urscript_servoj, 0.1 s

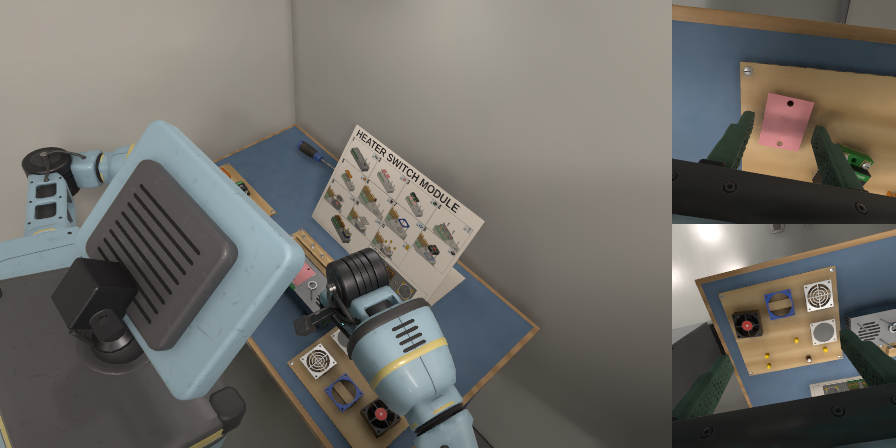R joints 141 39 -90 114 -65 96 -103, 407 -145 238, 0 0 -100, 0 100 0, 110. L joints 96 80 -77 116 84 -86 28, 411 417 25, 1 0 -100, 14 99 0, 60. Torso joints 414. Base. Camera 146 -379 973, 44 48 -76, 77 -64 4
servoj([2.4644, 0.6732, -1.5639, 1.9970, -1.1378, 1.6813, -1.7922]) # right
rq_move(0) # right
servoj([1.6755, 1.3975, -1.3370, 2.0325, 1.4696, -1.4933, 0.4919]) # left
rq_move(117) # left
set_torso([0.414])
set_base([0.000, 0.000, 0.0000])

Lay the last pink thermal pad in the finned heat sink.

servoj([1.6625, 1.3975, -1.3420, 2.0312, 1.4585, -1.4775, 0.4927]) # left
